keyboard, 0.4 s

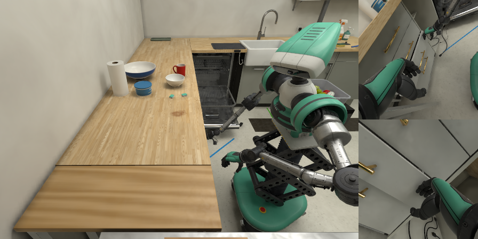R 95 1044 1132, -50 86 0, -86 -50 1, 46, tips 15 16 124, 21 78 126, 4 77 125, -12 78 122, -27 80 110. L 284 809 704, 0 100 0, 64 0 -77, 46, tips 15 -16 124, 21 -77 125, 4 -77 125, -13 -78 121, -27 -80 109. Base. Camera 1557, -1 57 82, 100 1 0

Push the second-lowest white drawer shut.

R> a8 z2 middle -1 1 -1 L> x1
